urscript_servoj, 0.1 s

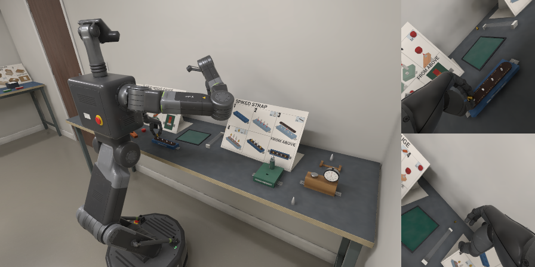R joints 73 58 -54 112 68 -82 33, 482 -249 301, 1 0 -100, 97 26 1, 47, tips 15 16 125, 24 78 125, 7 78 125, -10 41 66, -22 40 59. L joints 35 36 -77 135 8 -91 69, 297 60 55, 0 0 -100, -97 25 0, 7, tips 15 -35 124, 23 -57 125, 6 -57 125, -10 -43 57, -22 -42 51. Torso joints 390. Base. Camera -546 -959 699, 70 55 -45, 59 -80 -7
servoj([1.2748, 1.0195, -0.9438, 1.9568, 1.1950, -1.4252, 0.5760]) # right
rq_move(130) # right
set_thumb([0.015, 0.016, 0.125]) # right
set_index([0.024, 0.078, 0.125]) # right
set_middle([0.007, 0.078, 0.125]) # right
set_ring([-0.010, 0.041, 0.066]) # right
set_little([-0.022, 0.040, 0.059]) # right
servoj([0.6158, 0.6245, -1.3470, 2.3479, 0.1398, -1.5818, 1.2055]) # left
rq_move(237) # left
set_thumb([0.015, -0.035, 0.124]) # left
set_index([0.023, -0.057, 0.125]) # left
set_middle([0.006, -0.057, 0.125]) # left
set_ring([-0.010, -0.043, 0.057]) # left
set_little([-0.022, -0.042, 0.051]) # left
set_torso([0.390])
set_base([0.000, 0.000, 0.0000])

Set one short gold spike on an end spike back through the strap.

rq_move(129) # right
set_little([-0.021, 0.040, 0.059]) # right
servoj([0.6133, 0.6261, -1.3474, 2.3338, 0.1374, -1.5658, 1.2035]) # left
rq_move(255) # left
set_thumb([0.016, -0.042, 0.122]) # left
set_index([0.023, -0.053, 0.124]) # left
set_middle([0.006, -0.053, 0.123]) # left
